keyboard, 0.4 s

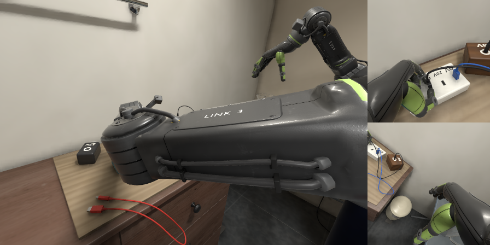R 352 64 707, 0 100 0, -67 0 74, 96, tips 15 -12 123, 21 106 124, 4 106 125, -13 107 122, -28 104 102. L -134 330 643, 35 87 34, 61 6 -79, 5, tips 21 -33 106, 18 -60 108, 6 -45 62, -10 -44 55, -22 -42 50. Base. Camera 378, 2 38 93, 100 -5 0

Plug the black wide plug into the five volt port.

L> f2 x5 thumb 2 -11 -9 index 3 10 -9 little 0 1 2
